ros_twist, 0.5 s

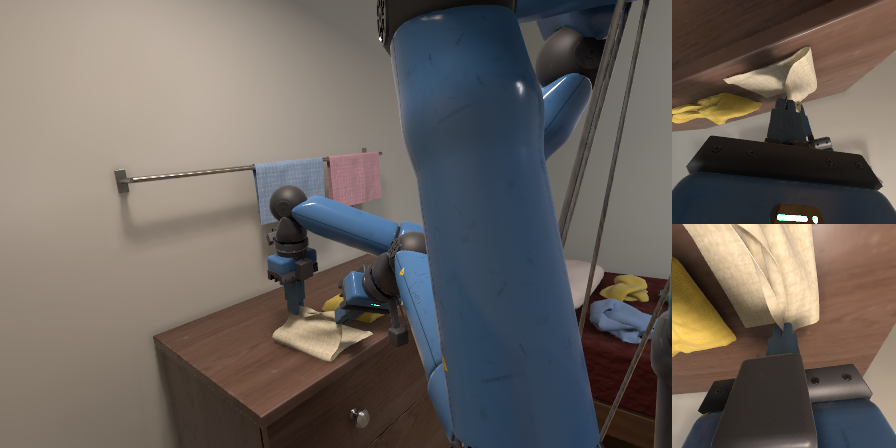R 518 90 252, 13 -3 -99, 0 100 -3, 3. L 384 82 262, 78 -5 -62, 34 87 36, 2. Base. Camera -98 546 558, 70 -69 -18, -71 -70 -10

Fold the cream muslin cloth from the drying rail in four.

right_twist: {linear: {x: 0.000, y: -0.033, z: -0.021}, angular: {x: 0.02, y: 0.05, z: 0.00}}
right_gripper: {position: 0.000}
left_twist: {linear: {x: 0.000, y: -0.041, z: -0.025}, angular: {x: 0.42, y: 0.07, z: -0.42}}
left_gripper: {position: 0.000}
cmd_vel: {linear: {x: 0.000, y: 0.000}, angular: {z: 0.000}}
